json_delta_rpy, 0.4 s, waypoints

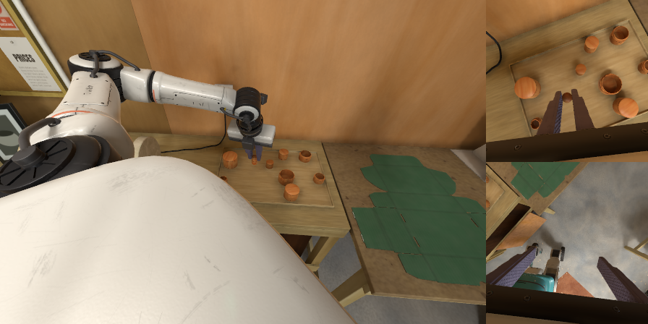R 390 -206 1276, 0 0 -100, 0 -100 0, 128. L 426 467 901, 29 23 -93, 63 -77 1, 20. Base. Head 57 44. Camera 115 69 1357, 39 60 -69, 84 -55 0

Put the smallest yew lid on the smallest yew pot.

{"right": {"position": {"x": -0.1, "y": 0.0, "z": 0.0}, "rotation": {"roll": -0.1, "pitch": -0.1, "yaw": 0.0}}, "left": {"position": {"x": -110.5, "y": 37.6, "z": -16.4}, "rotation": {"roll": 1.0, "pitch": -0.9, "yaw": 0.3}, "grip": 0.00}, "base": {"forward": 0.1, "left": 0.0, "turn_left": 0.0}}
